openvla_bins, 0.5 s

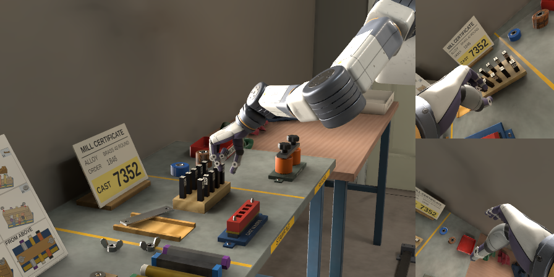R 9 -452 1785, 0 96 27, -91 -10 39, 96, tips 15 -12 123, 21 106 124, 4 106 125, -13 107 122, -28 104 102. L 47 76 1596, -3 96 27, 92 13 -37, 10, tips 15 -27 124, 16 -61 125, 6 -43 74, -10 -40 66, -21 -39 60. Camera 1460, 0 -96 -27

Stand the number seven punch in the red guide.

128 128 128 128 128 128 255 128 128 128 128 128 128 128 128 128 128 128 128 128 128 128 114 109 174 126 130 124 24 127 131 130 127 119 131 128 128 130 128 128 129 128 127 129
